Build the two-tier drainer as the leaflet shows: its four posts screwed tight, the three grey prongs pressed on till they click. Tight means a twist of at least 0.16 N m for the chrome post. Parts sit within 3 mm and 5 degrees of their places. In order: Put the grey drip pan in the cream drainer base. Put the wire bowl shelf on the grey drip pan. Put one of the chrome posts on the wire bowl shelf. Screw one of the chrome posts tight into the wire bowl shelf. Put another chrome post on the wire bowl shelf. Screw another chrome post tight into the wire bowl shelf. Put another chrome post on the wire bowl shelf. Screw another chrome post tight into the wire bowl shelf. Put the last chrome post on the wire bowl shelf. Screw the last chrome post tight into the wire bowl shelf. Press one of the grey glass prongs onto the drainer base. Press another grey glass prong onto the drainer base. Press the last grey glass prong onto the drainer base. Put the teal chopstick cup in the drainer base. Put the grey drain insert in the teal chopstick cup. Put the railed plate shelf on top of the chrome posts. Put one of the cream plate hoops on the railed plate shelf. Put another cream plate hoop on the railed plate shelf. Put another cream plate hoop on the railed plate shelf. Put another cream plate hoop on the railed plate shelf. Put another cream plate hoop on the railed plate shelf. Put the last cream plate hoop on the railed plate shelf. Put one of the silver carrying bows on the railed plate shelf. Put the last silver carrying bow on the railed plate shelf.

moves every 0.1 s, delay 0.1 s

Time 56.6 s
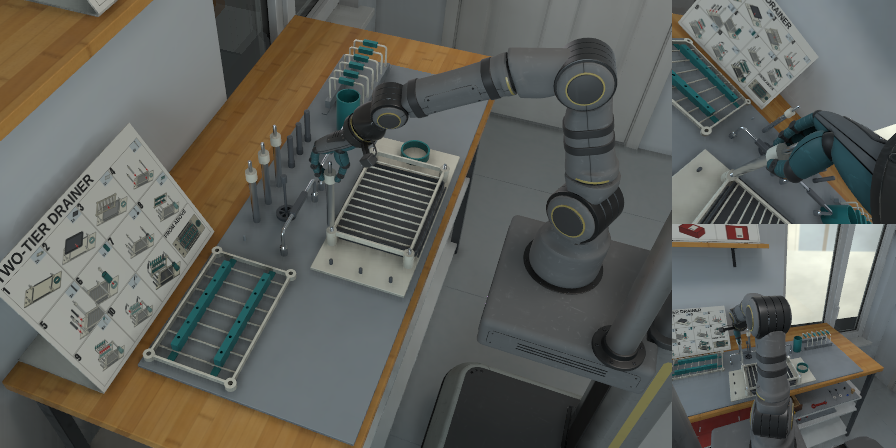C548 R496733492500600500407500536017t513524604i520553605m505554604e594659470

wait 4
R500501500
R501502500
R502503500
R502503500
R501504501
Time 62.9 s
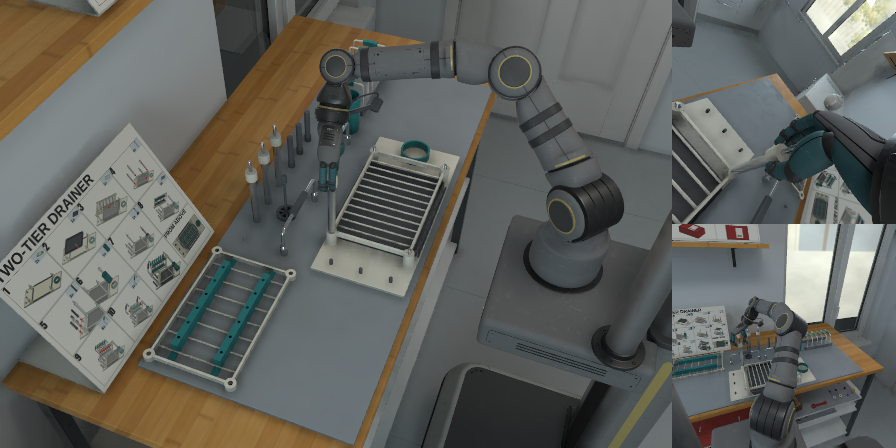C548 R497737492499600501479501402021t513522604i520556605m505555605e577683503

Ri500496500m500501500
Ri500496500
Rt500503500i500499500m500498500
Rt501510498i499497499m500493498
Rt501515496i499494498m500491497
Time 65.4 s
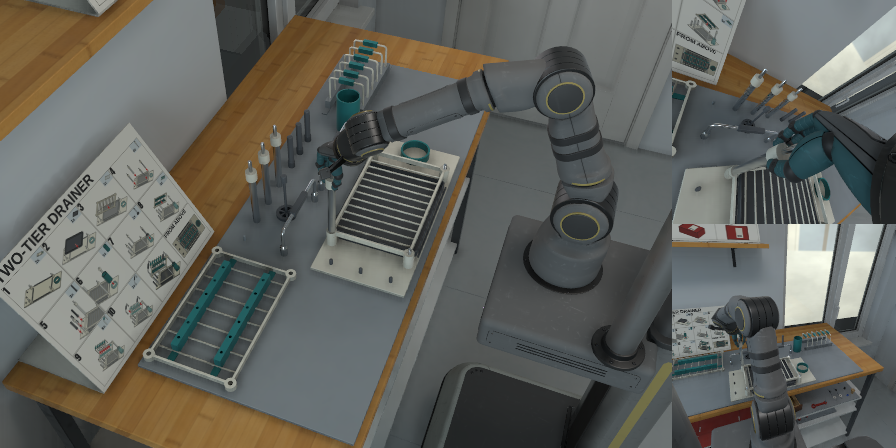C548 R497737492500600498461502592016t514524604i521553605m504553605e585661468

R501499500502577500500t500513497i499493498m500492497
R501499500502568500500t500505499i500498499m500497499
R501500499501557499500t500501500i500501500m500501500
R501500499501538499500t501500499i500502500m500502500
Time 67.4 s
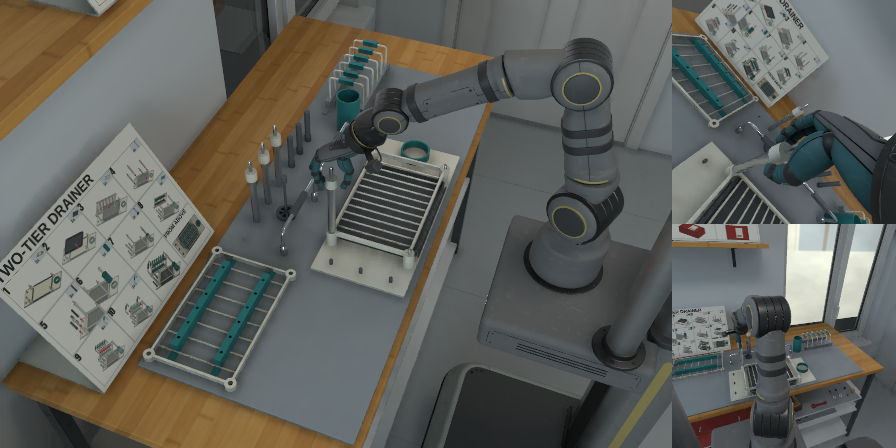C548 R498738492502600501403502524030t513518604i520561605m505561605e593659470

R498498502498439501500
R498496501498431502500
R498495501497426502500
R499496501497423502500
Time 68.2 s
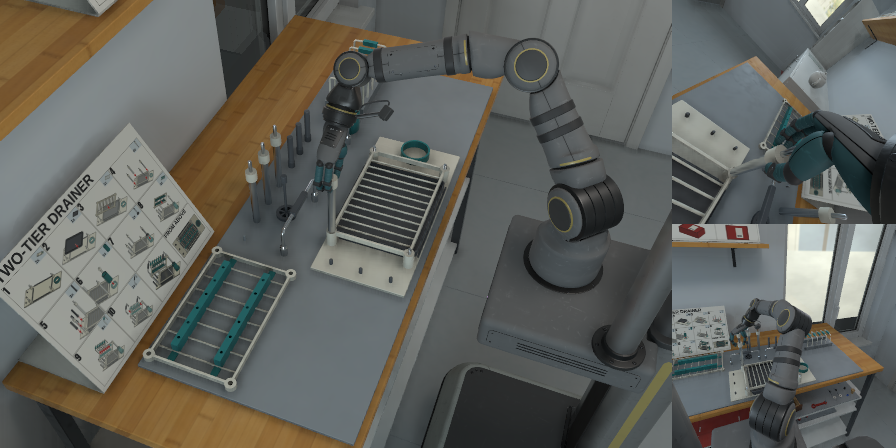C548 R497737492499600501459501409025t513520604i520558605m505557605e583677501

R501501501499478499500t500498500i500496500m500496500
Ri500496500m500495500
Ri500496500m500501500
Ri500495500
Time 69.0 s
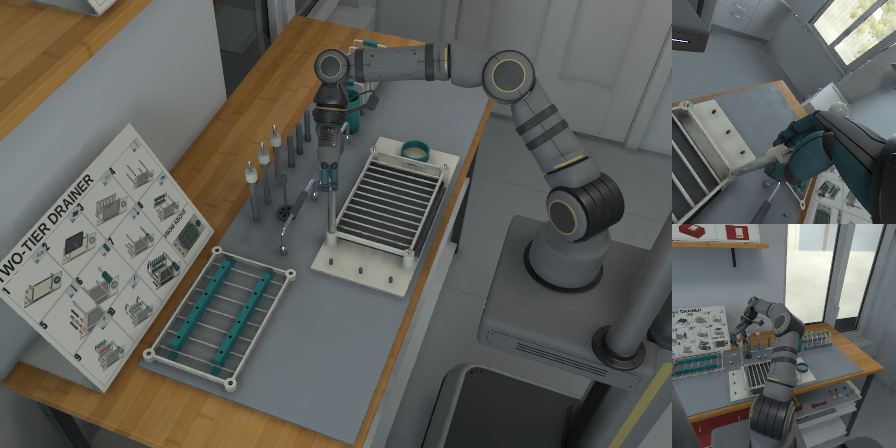C548 R497737492500600500484500401019t513521604i520552605m505553605e574685503

R500500501500506500500t501514497i499493498m499492497
R500500501500518500500t501514496i498491497m499490496
R500499501501535500500t501515496
R500499501500552500500t501516495m500490496
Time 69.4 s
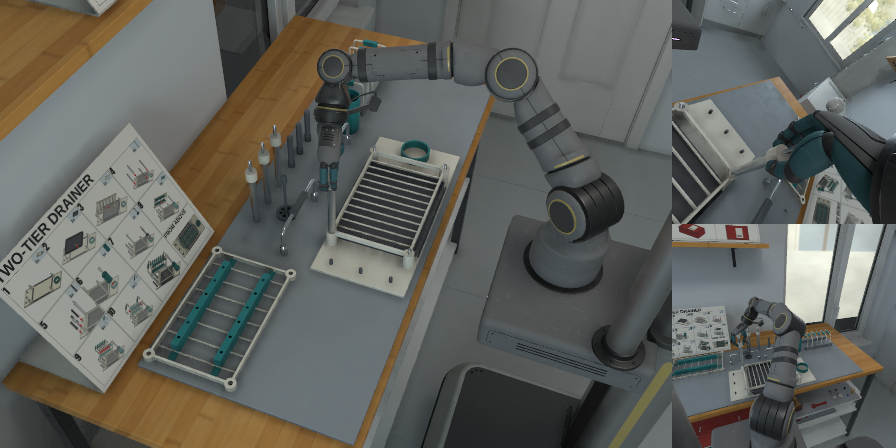C548 R497737492500600500476500403017t513523604i520552605m505553605e576684503

R500499501500565500500t501517495i499491497
R500500501500573501500
R501500501500577501500
R502501502500576501500
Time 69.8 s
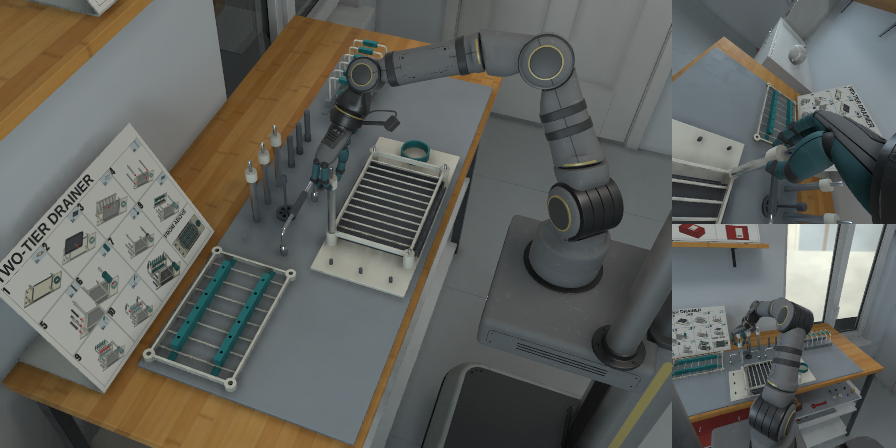C548 R497737492501600501422501437017t513522604i520551605m505552605e587671497

R502501502500571501500
R502500502500563501500
R502499502500555501500
R502499501500549501500
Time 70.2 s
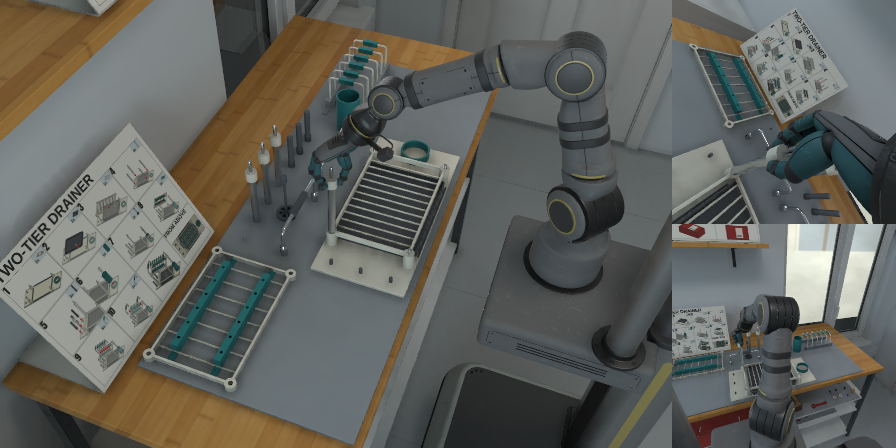C548 R497737492501600501400501505016t512524604i521551605m505553605e592661478

R501500501500547501500
R501500501501548501500
R501500501501554501500
R501499501502563501500
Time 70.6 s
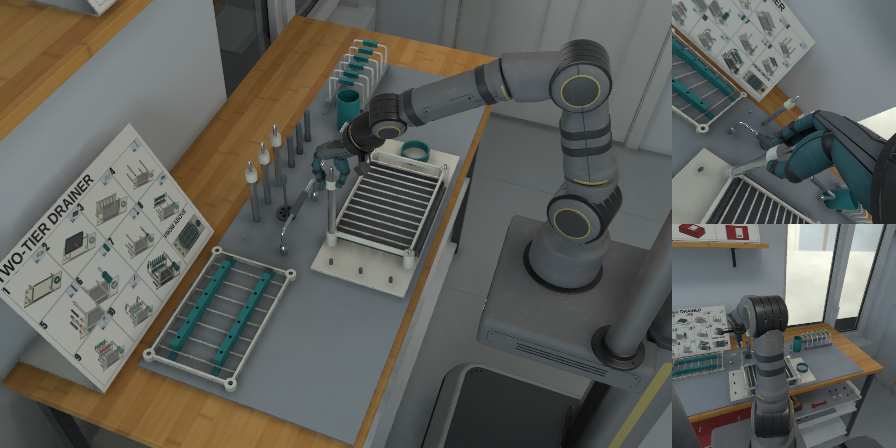C548 R497737492501600499414501552016t512524604i521552605m505554605e592659469

R501499501502570501500t503515495i497489496m499488495
R501499501502575501500
R501499501502578500500e446527503
R502499500502578500500
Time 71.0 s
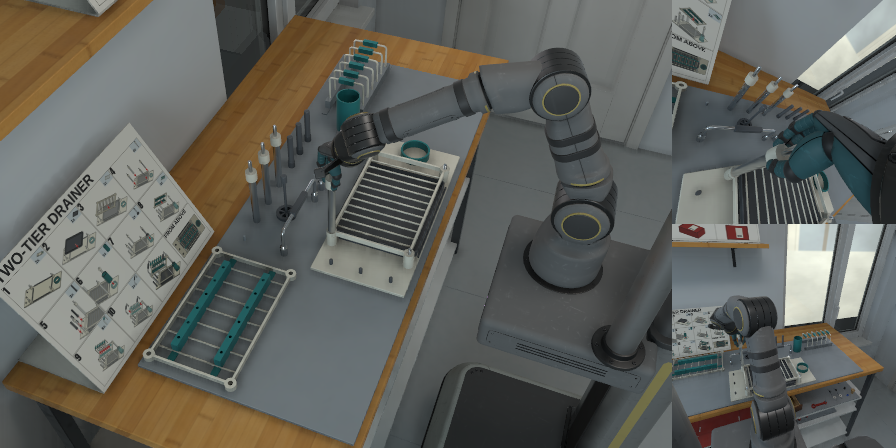C548 R497737492500600498459501591016t514524604i520552605m505553605e583662468

R502499500502574499500t501509498i499494499m500494498
R502499499502565499500t500501500i501500500m501500500
R502500499501550499500t499500500i500501500m500501500
R501500499501531499500t500499500i500502500m500502500
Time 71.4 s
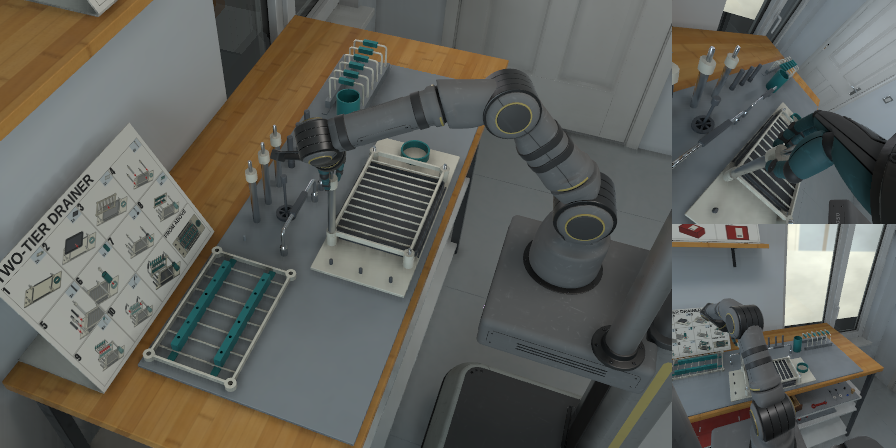C548 R497737493499600500542500591019t514522604i520553606m505554606e567672468

R501500499500510499500t500499500i499502500m500502500
R501500499500488499500t500498500i500502500m500502500
R501500500500467499500t500495500i500507500m500506500
R501499501500449500500t500497500i500507499
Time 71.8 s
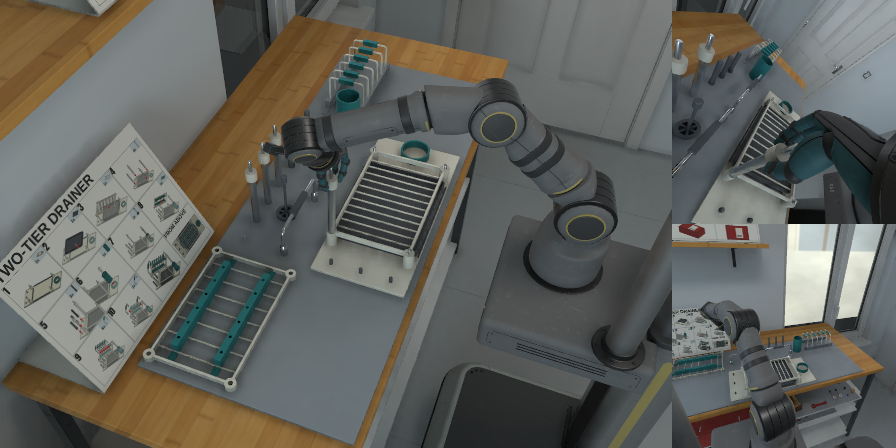C548 R497737492500600500551500586023t513520604i520556606m505556606e562676468

R501499501500435500500i500505499
R501499500500427500500i500501500
R501499499500424500500m501500499
R501500499500423500500
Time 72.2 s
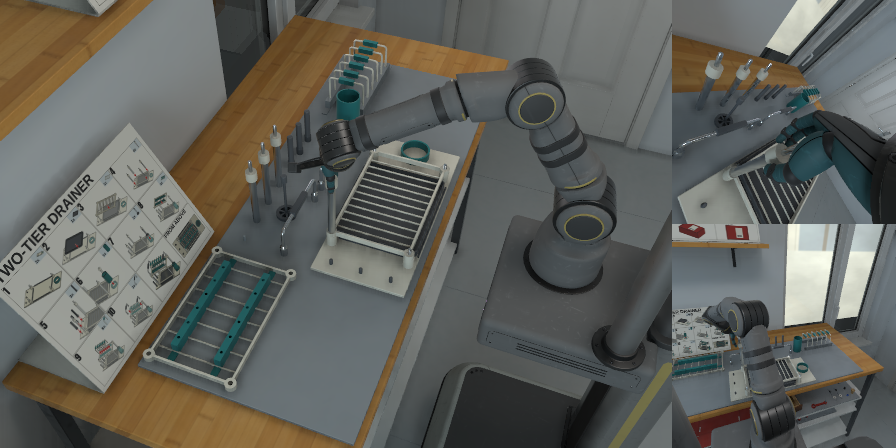C548 R497737493500600500489500599031t513518604i520562605m505561606e575666468

R501499500500426500500
R501499500500432500500
R501498501500440501500
R500498502501448502500
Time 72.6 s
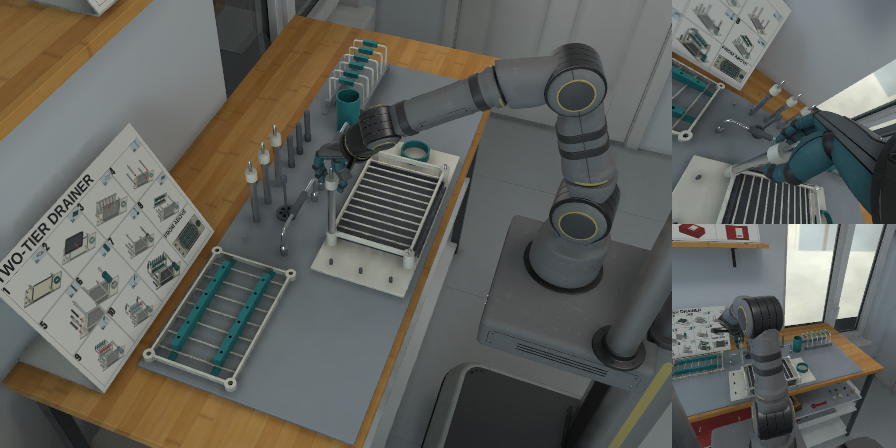C548 R497738492502600499429502571031t513518604i520561606m506561605e589660468

R499498503500453502500
R498499503500455502500e505503523
R498499503500451501500
R498499502499444501500
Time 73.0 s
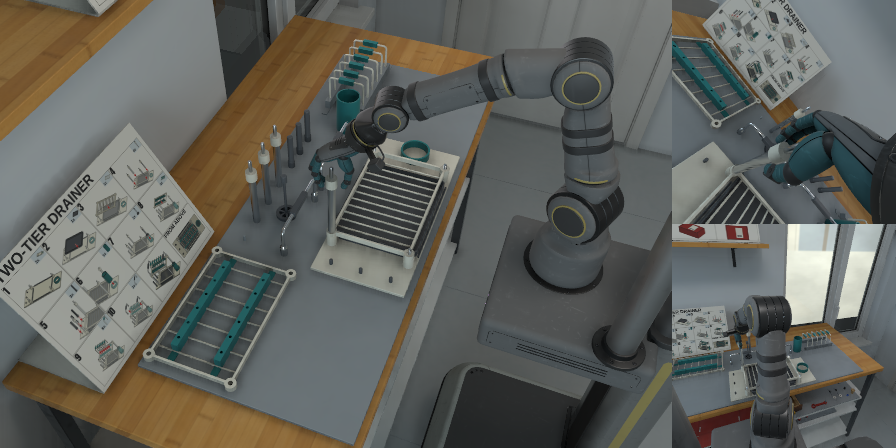C548 R498738492502600501402501519031t513518604i520561606m506561605e593659471

R498497502499435501500
R498496501498428501500
R498496501498424501500
R499497501497423501500
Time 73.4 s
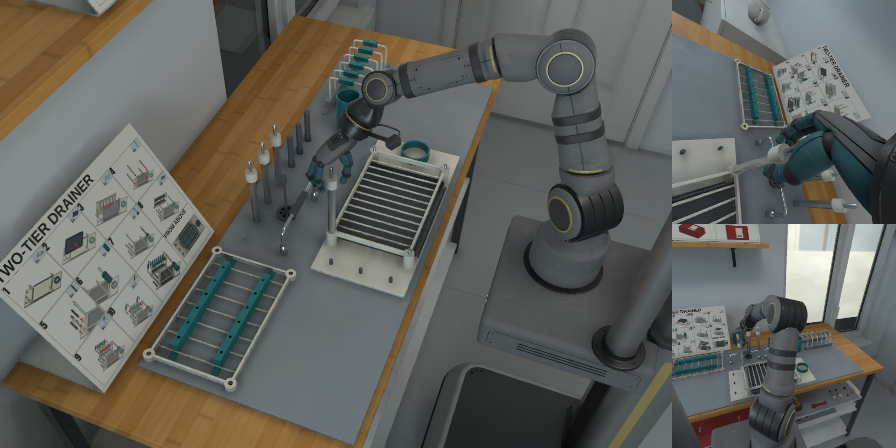C548 R497738492502600502407503464031t513518604i520561606m506561605e591664485

R500499502498427500500t499505500i500494500m500496501
R501500503498435500500
R501501503499450499500t500505500i500494500m500495500
R501501502499469499500t500499500i500494500m500494500
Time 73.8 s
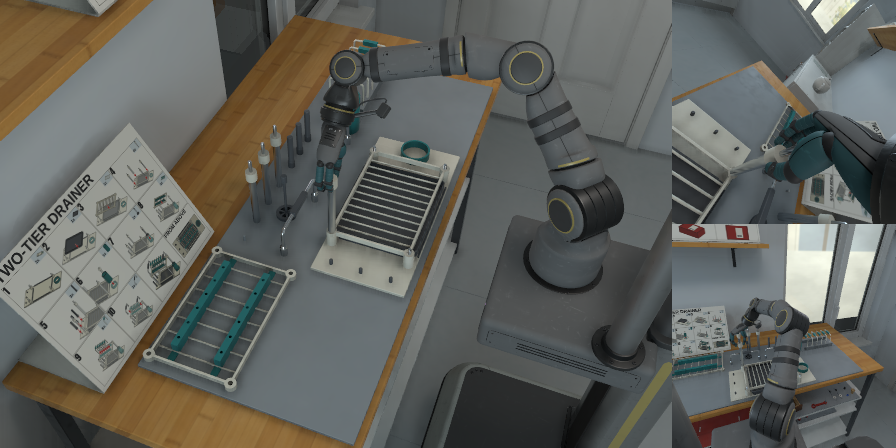C548 R497737492499600501464501407023t513521605i520556606m506558606e581678501

Ri500494500m500494500
R501501500i500499500m500494500
Rt500507499i499496499m500498499
R501501502500499500500t501515497i499493497m499495497
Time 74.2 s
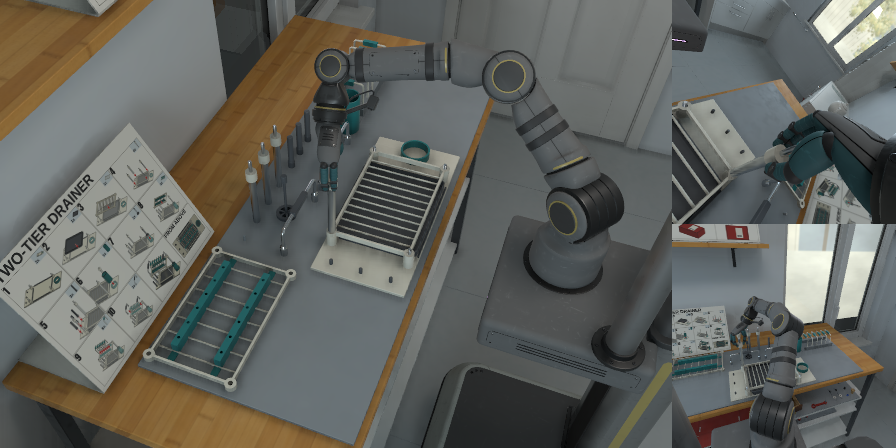C548 R497737492500600500483500401021t513520605i520553606m506553606e574684502

Rt502520494i498489496m499492495
Rt501516495i499491497m499492496
Rt501516495i499490497
R500500501500506500500t501517494m500491496
R500500500500518500500
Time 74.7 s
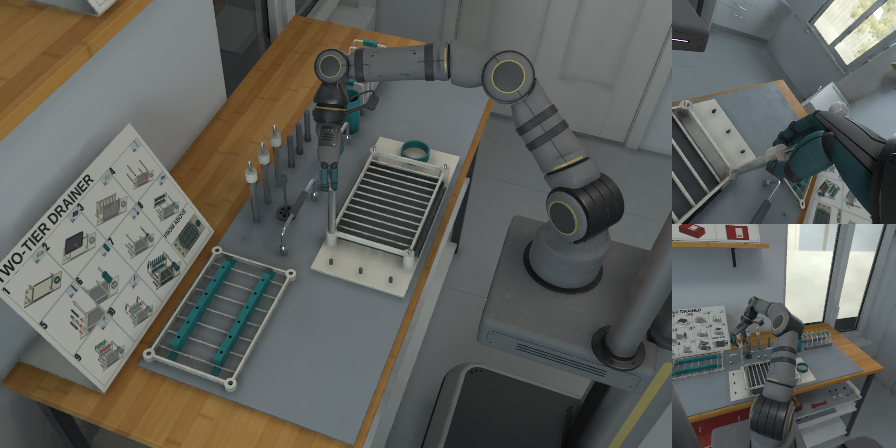C548 R497737492500600500484500401017t513523604i520552606m505553605e574684502

R500499500500535500500t501517495
R501499500500552500500
R501499501500565500500
R501500501500573500500
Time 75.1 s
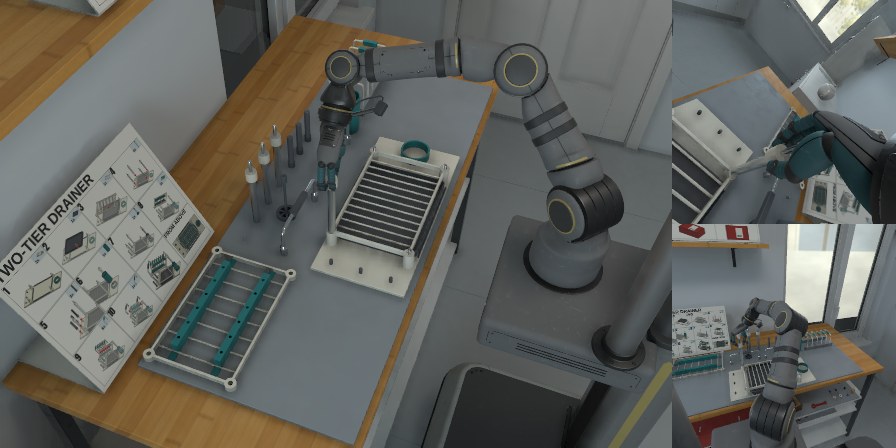C548 R497737492500600501458501409017t512523604i521551605m505553605e580678501

R501500501500576500500
R501501501500576501500
R502500502500571501500t504518495m500492497
R502500502500563501500
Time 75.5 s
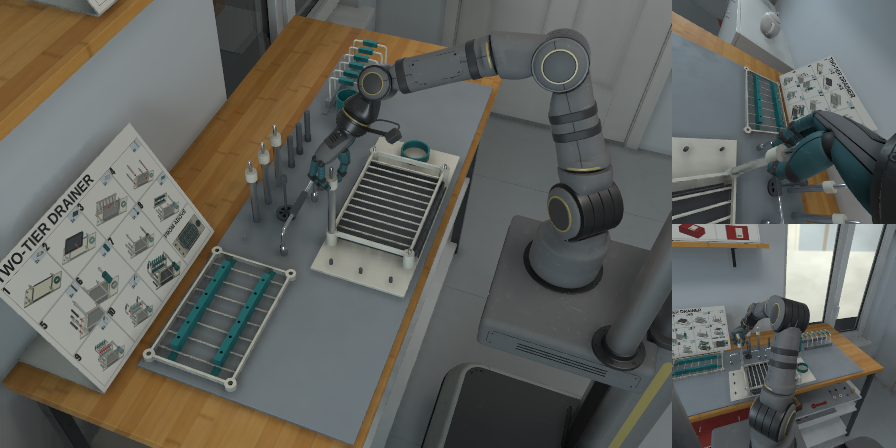C548 R497737492501600501411502454016t511523604i521551605m505553605e591664486

R501499501500555502500
R501499500500548502500t505516495i497490496m499490496
R501500500500546501500
R501500500500548501500
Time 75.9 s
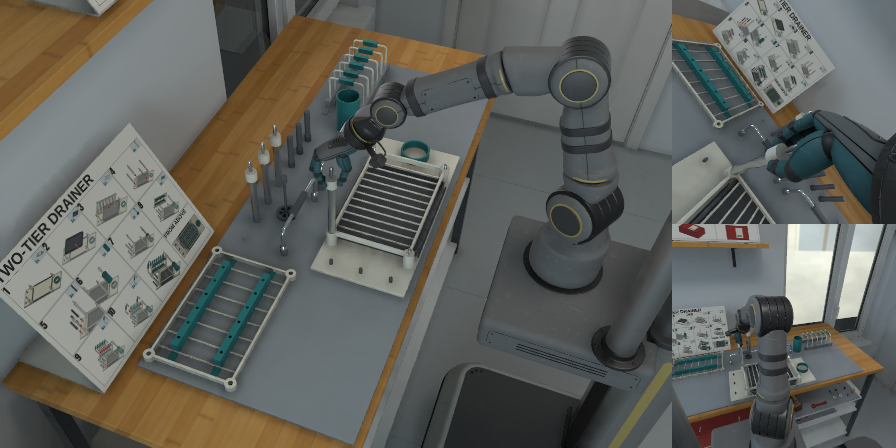C548 R497737492501600500403501524016t512524604i521553606m506554605e593660471

R501500500501554500500
R500499500502563500500
R500499501502570500500
R500499501503575501500
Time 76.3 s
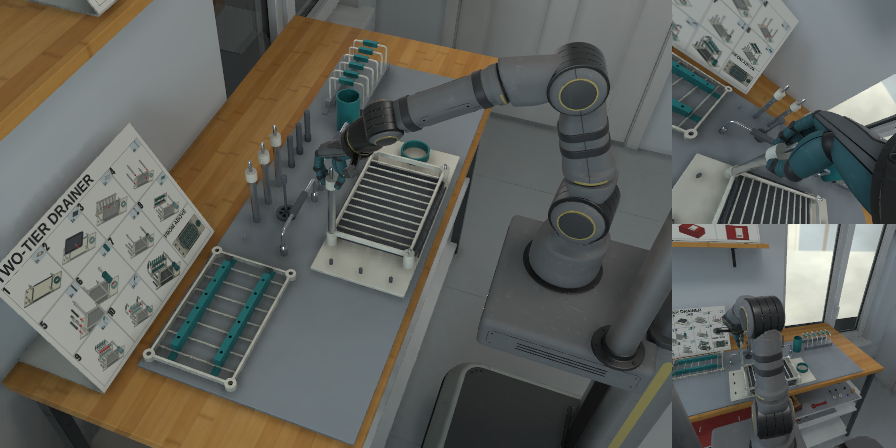C548 R497737492501600498429502570017t514525604i520554606m505554605e589660468

R500499500503577501500
R500499500503578500500e441533502
R501499500502574499500t500509497i499493498m500495498
R501499500501565499500t500501500i500499500m500499500
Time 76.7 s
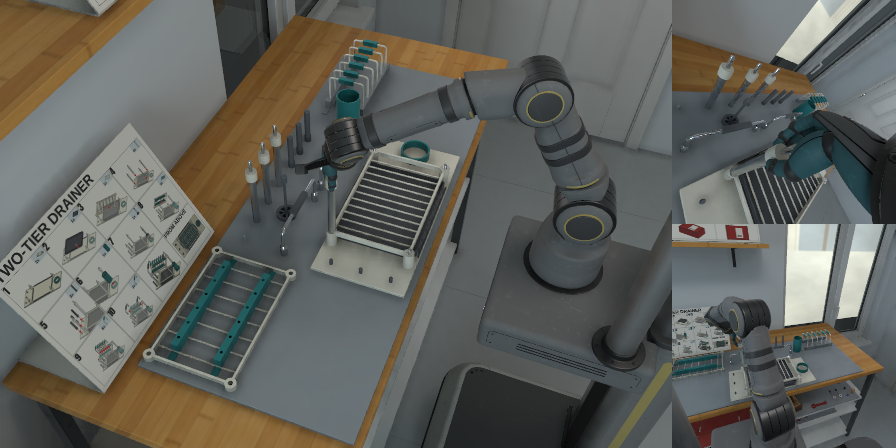C548 R497737493499600499498501600017t514524604i520553605m505553605e575666467

R501499499501550499500t501500500i500502500m500501500
R501500499501532499500t501500500i500503500m500502500
R501500499501510499500t501499500i500503500m500503500
R501500500500488500500t501498500i500503500m500503500
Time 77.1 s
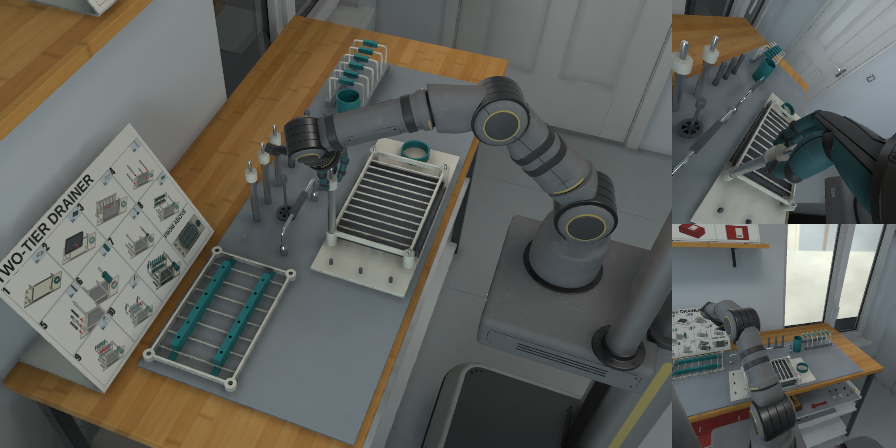C548 R497737492500600500554500584021t513522605i520555605m505555605e562676468

R500500501500467500500t500495500i500506500m500505500
R500499501500449500500t499497500i500505500
R500499500500435500500
R501499500500427499500
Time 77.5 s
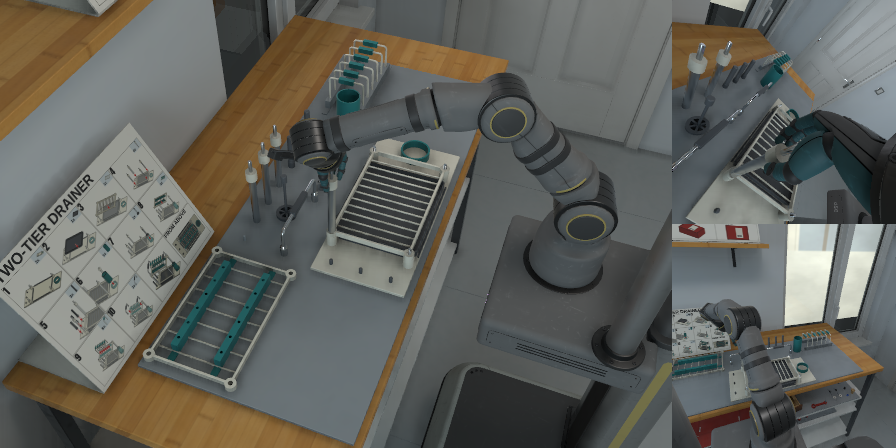C548 R497737492500600500542500591028t514519605i520559606m505559605e567672468

R502499500500424499500
R502499499500423500500
R501499499500426500500
R501499500500432501500
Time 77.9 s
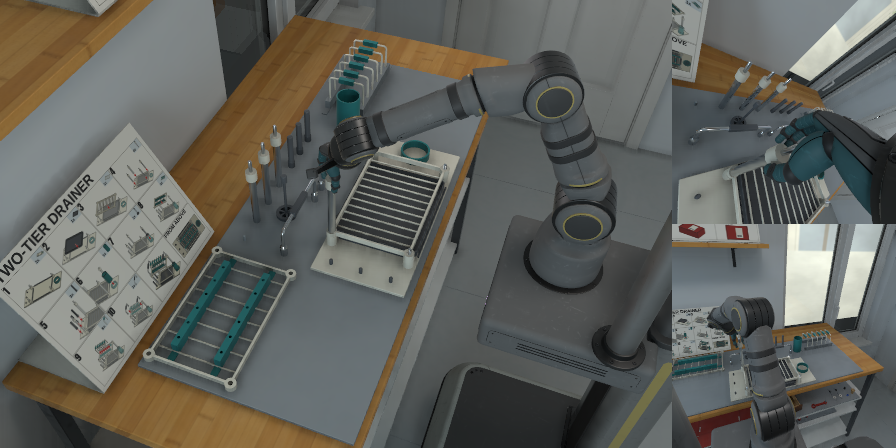C548 R497737492501600500460501592030t513518605i520561606m505561605e583662467

R500499501500440501500
R500498502500448502500
R499498503500453502500
R499498503500454502500
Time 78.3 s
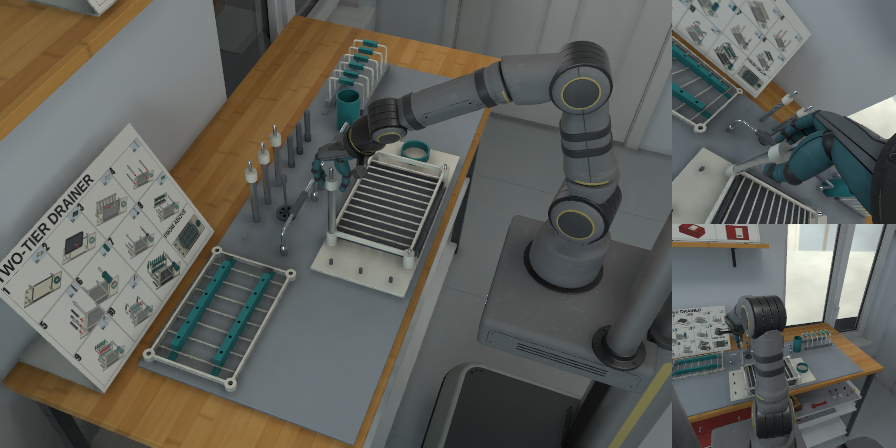C548 R497738492502600500412502547030t513518605i520561606m505561605e592659468

R498499503500451501500e501506533
R498498502500444501500
R498498501499435501500
R498496501498428501500
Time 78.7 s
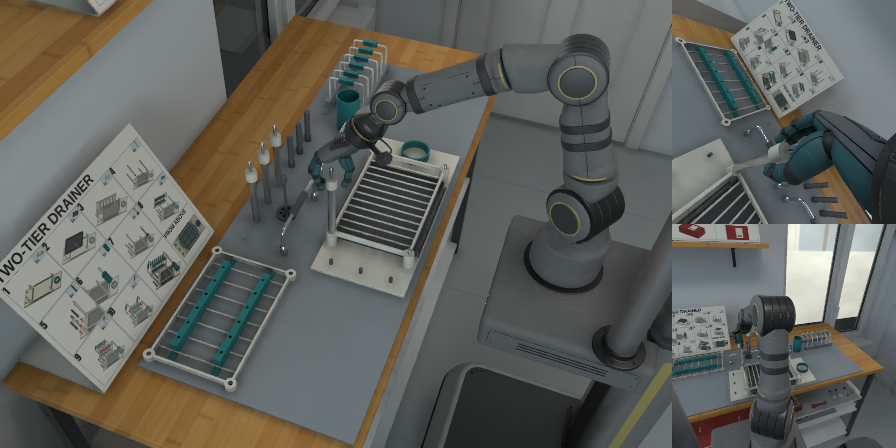C548 R498738492502600502400502499030t513518605i520561606m505561605e592660476

R498496501497424501500
R499497502497423501500
R500499503498427501500t500506500i500494500m500495500
R501500503498435500500
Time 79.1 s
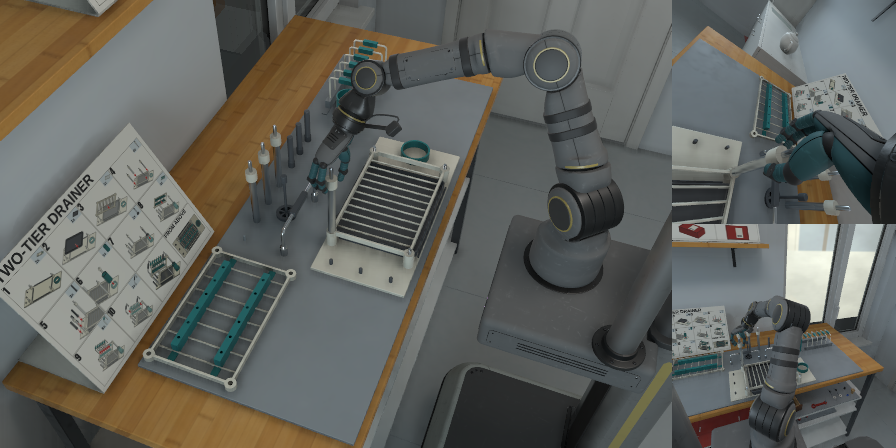C548 R497737492501600502421502438030t513518605i520561606m505561605e587670494

R501501503499450500500t500506500i499494500m500495500
R501501501499469499500t499500500i499494500m500495500
Ri500494500m500495500
R501501500500494499500t499504499i500498499m500499499
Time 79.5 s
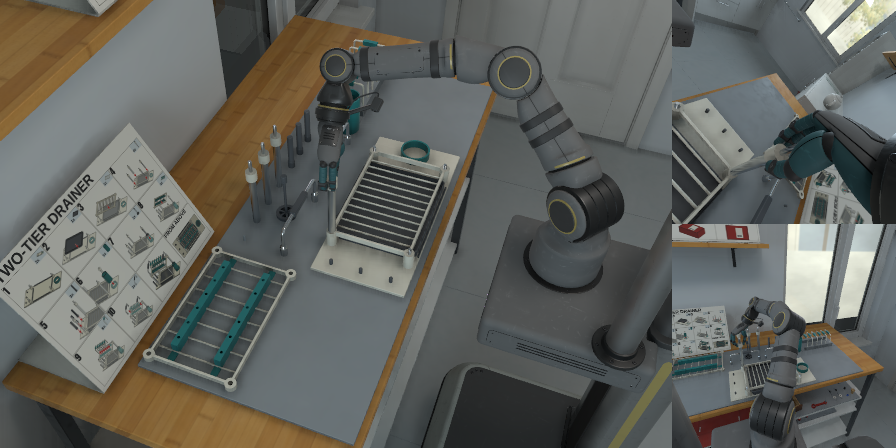C548 R497737492499600500478500402020t514522605i520555606m505555605e576682502

Rt501513497i499496498m500497498
Rt502520494i499493497m500494497
Rt502520493i499491497m500492497
Rm500491497
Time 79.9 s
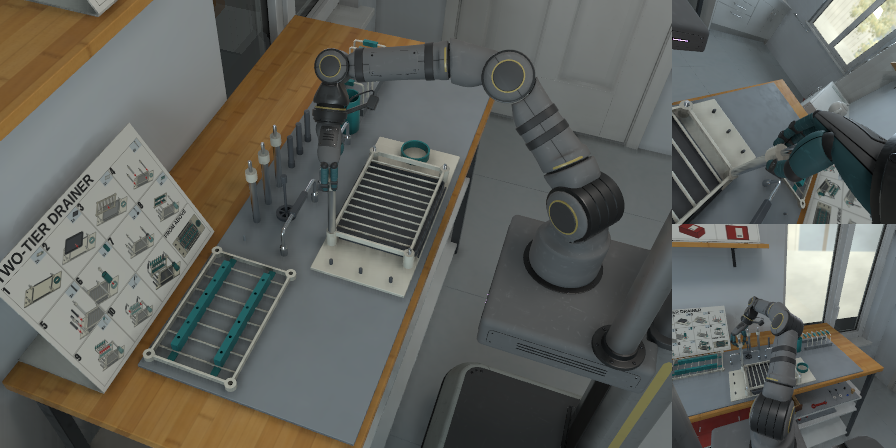C548 R497737492500600500484500401017t513524604i520553605m505554605e574683502

Ri498491497
R500499500500506500500
R500499500500518500500
R500499500500534500500
R500499500500552500500
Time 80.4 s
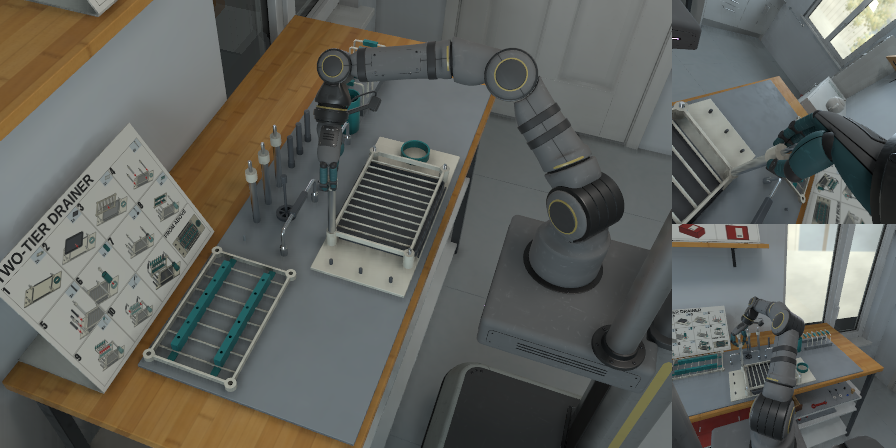C548 R497737492500600500475500403017t513524604i520553605m506554605e575682502

R500499500500565500500
R501500500500573500500
R501500500500576501500
R501500501500575501500
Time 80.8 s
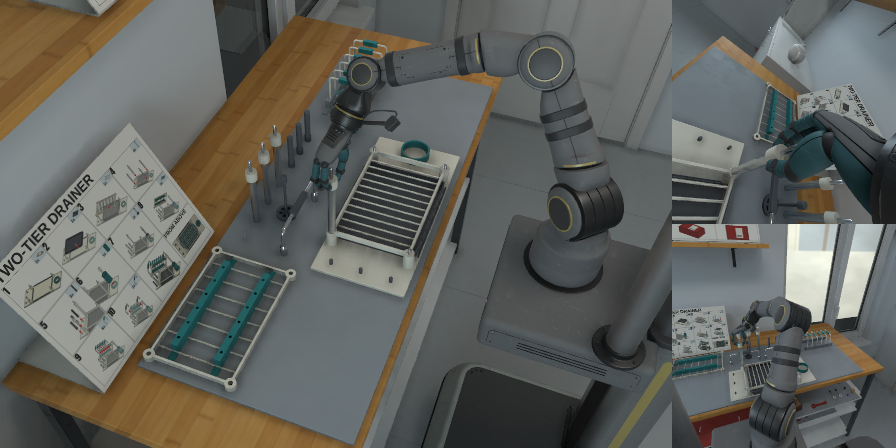C548 R497737492501600501422501438017t513524604i520553605m506553605e587670495

R501500501501571501500
R501500501500563501500
R501499501500554501500
R501499500500548502500
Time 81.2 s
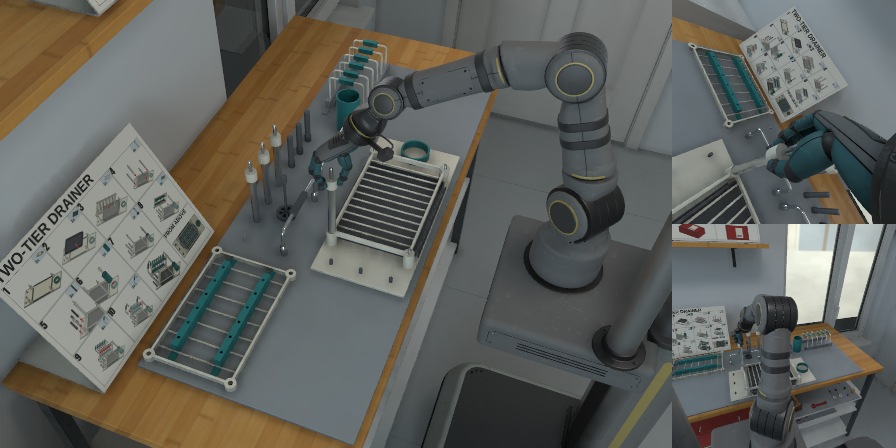C548 R497737492502600501400502498017t513525604i520553605m506554605e592660476

R501499500500546501500
R500499500501548501500
R500499501501554500500
R500499501502562500500t503517495i498490497m499489496
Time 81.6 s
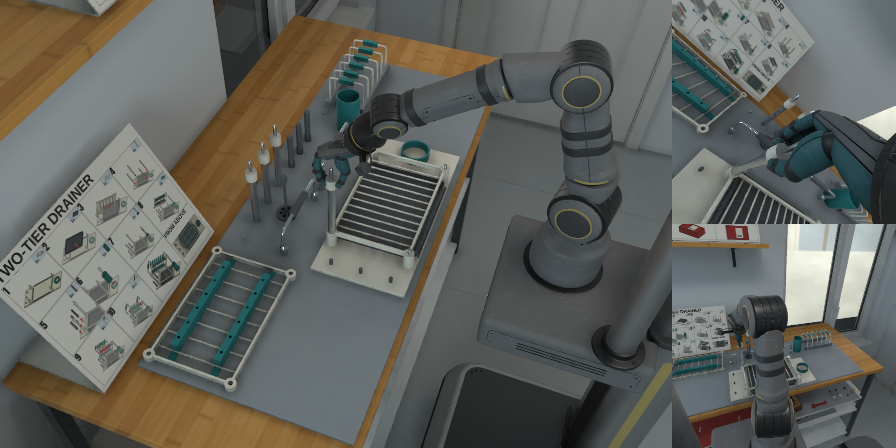C548 R497737492501600499415501552017t513525604i520554605m506555605e592659468

R500499501502570500500
R500499501503575500500
R500499501503578500500e446527502
R500499501502578500500
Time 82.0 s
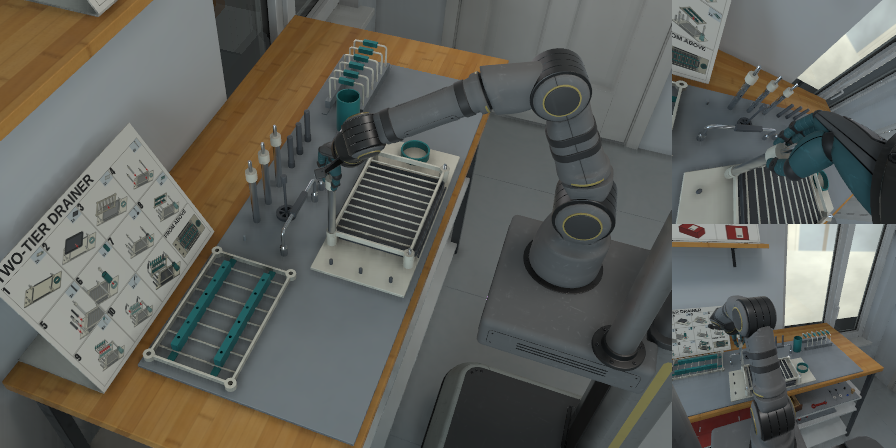C548 R497737492500600498469502595017t514525604i520554605m505554605e583662467

R501499501502574500500t501510497i499494498m500495498
R501499500501565499500t500501500i501500500m501500500
R501499500501550499500t500500499i500502500m500501500
R501500500501531499500t500499500i500502500m500502500
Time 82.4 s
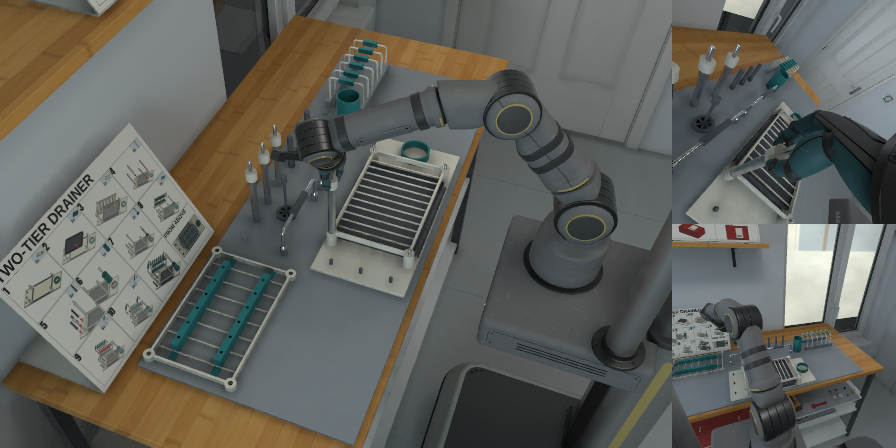C548 R497737492499600500542501591019t514523605i520554605m505555605e567672468

R501500500501510499500t501499500i499503500m499502500
R501500500501488499500t501498500i500503500m500503500
R500500501500467499500t500495500i500505500m500505500
R500499501500448500500t499496500
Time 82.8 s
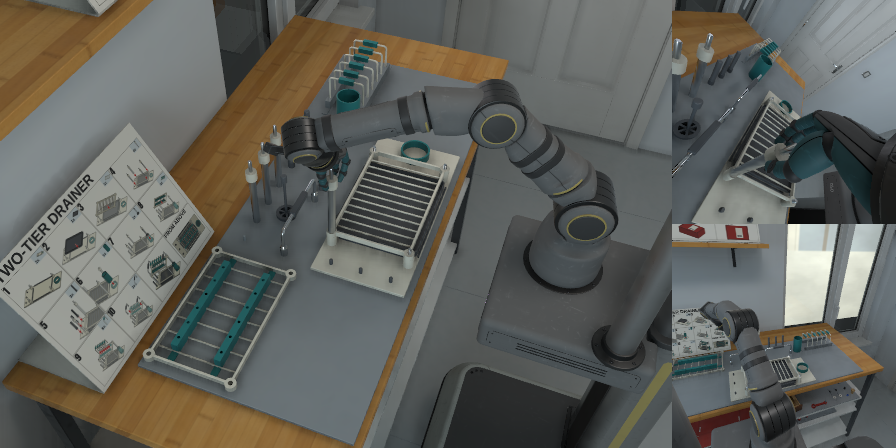C548 R497737492500600501555500584023t514521605i520557605m505557605e562676468

R501499501500435500500i500502500
R501499500500427500500t499499500
R502499499500424500500
R501500499500423499500t499500500
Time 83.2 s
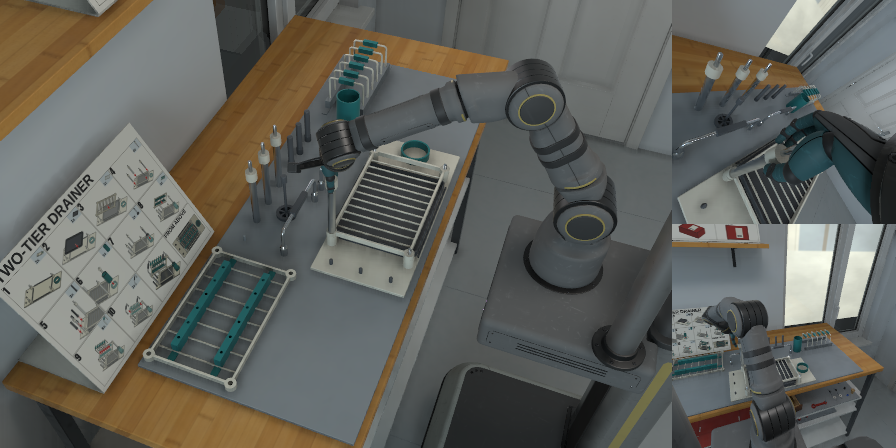C548 R497737493500600500490500599031t513518605i520561605m505561605e574666467

R501499499500426500500
R501499500500432500500
R501498501500440501500
R500498502500448502500
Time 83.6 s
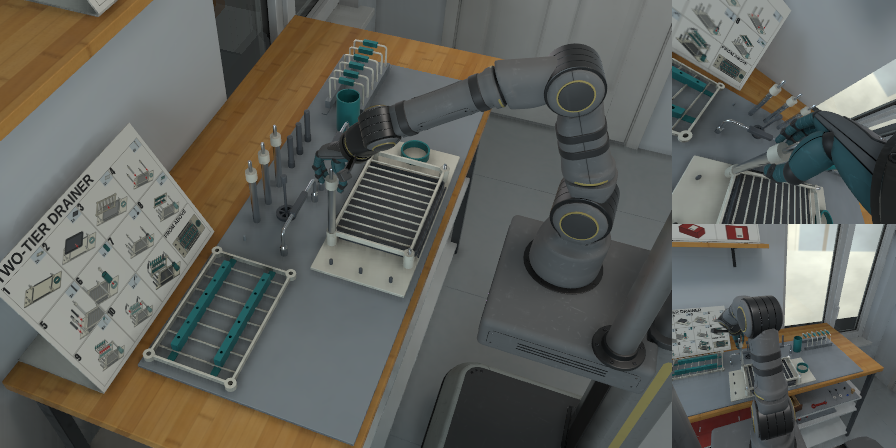C548 R497738492502600500424502565031t513518605i520561605m505561605e589660467

R499498503500453502500
R498498503500454502500
R498499503500451501500e501506532
R498499502499443501500
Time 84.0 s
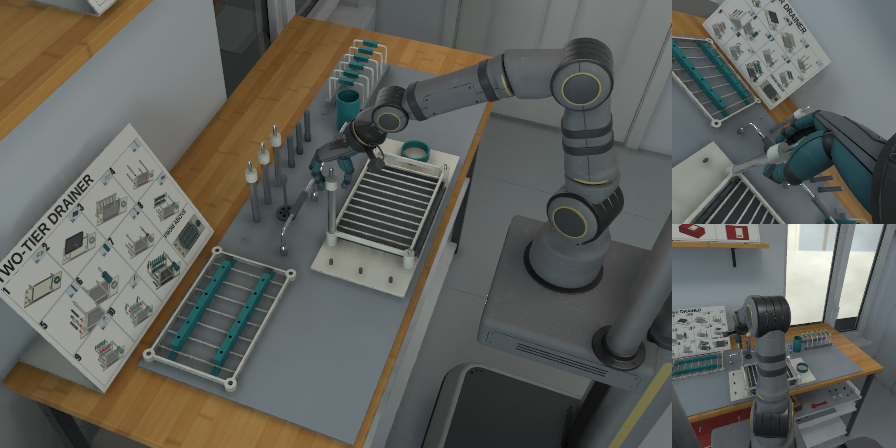C548 R498738492502600501402501519031t513518605i520561605m505561605e593659470

R498498502499435501500
R498496501498428501500
R498496501498424502500
R499497501498423501500
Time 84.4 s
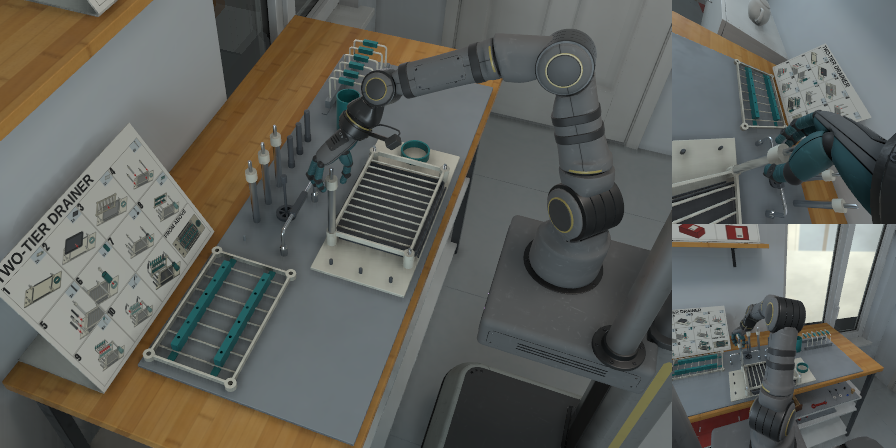C548 R497738492502600502411502455031t513518605i520561605m505561605e591664484

R500499502498427500500t500506500i500495500m501495500
R501500503498436500500
R501501502498450499500t500506500i500495500m500495500
R501501502499469499500t500500499i500495500m500494500
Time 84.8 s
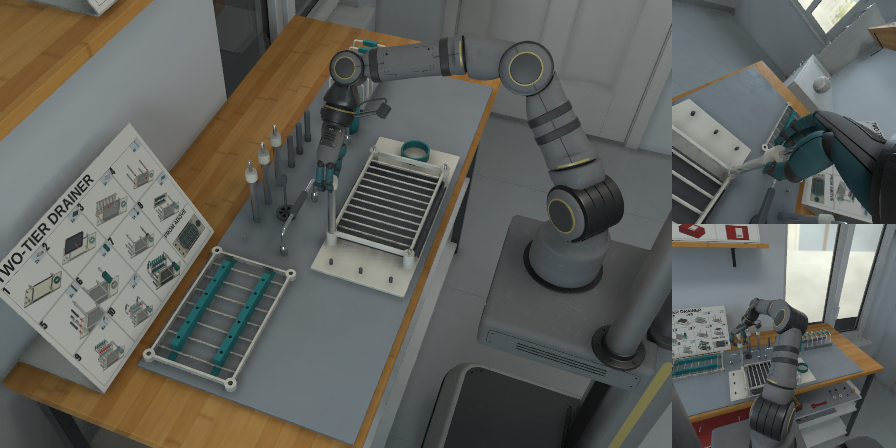C548 R497737492499600501464501407023t513521605i520557605m506557605e580677499

Rt500499500i500495500m500494500
R501501501500494499500i500494500m500499500
R501501501t500508498i499498499m500498498
Rt501516496i499496498m499495497
